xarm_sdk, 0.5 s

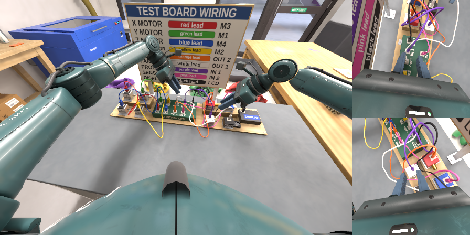R 495 -195 132, 23 54 -81, 90 -43 -3, 28. L 601 -10 135, -12 -54 -83, -98 20 2, 29. Base. Head 0 47. Camera 109 0 464, 68 0 -73, 0 -100 0
right.set_servo_cartesian([494.5, -195.3, 132.2, -178.2, -36.0, 63.6])
right.set_gripper_position(217)
left.set_servo_cartesian([601.4, -9.6, 135.0, 178.7, -33.5, -100.7])
left.set_gripper_position(226)
base.move(0.0, 0.0, 0.0)
head.move(-0.1, 47.0)

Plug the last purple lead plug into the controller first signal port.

right.set_servo_cartesian([445.8, -216.8, 158.1, -178.4, -32.8, 63.9])
right.set_gripper_position(663)
left.set_servo_cartesian([517.2, 58.2, 164.2, 179.2, -30.8, -100.9])
left.set_gripper_position(693)
base.move(0.2, 0.0, 0.0)
head.move(0.1, 47.0)
